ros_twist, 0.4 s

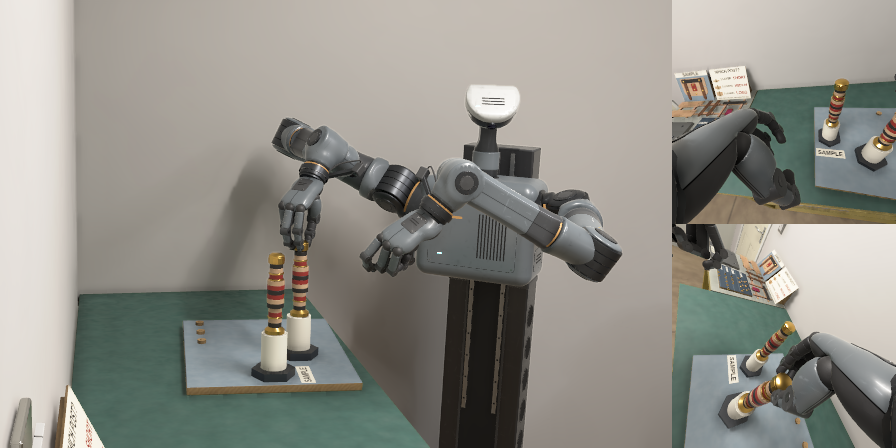R 519 -257 264, 0 0 -100, 99 -13 0, 23, tips 16 27 123, 25 66 125, 6 67 124, -14 43 56. L 634 -23 258, -28 -33 -90, -89 44 11, 25, tips 18 -18 108, 26 -74 109, 6 -44 75, -13 -40 66. Camera 2174 550 648, -90 -40 -18, -41 91 4

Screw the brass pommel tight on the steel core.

right_twist: {linear: {x: 0.001, y: 0.000, z: 0.000}, angular: {x: 0.00, y: 0.00, z: -0.84}}
right_gripper: {position: 0.008}
right_thumb: {thumb_x: 0.000, thumb_y: 0.000, thumb_z: 0.000}
right_index: {index_x: 0.000, index_y: 0.000, index_z: 0.000}
right_middle: {middle_x: 0.000, middle_y: 0.000, middle_z: 0.000}
right_ring: {ring_x: 0.000, ring_y: 0.000, ring_z: 0.000}
left_twist: {linear: {x: 0.000, y: 0.000, z: 0.000}, angular: {x: 0.00, y: 0.00, z: 0.00}}
left_gripper: {position: 0.025}
left_thumb: {thumb_x: 0.000, thumb_y: 0.000, thumb_z: 0.000}
left_index: {index_x: 0.000, index_y: 0.000, index_z: 0.000}
left_middle: {middle_x: 0.000, middle_y: 0.000, middle_z: 0.000}
left_ring: {ring_x: 0.000, ring_y: 0.000, ring_z: 0.000}
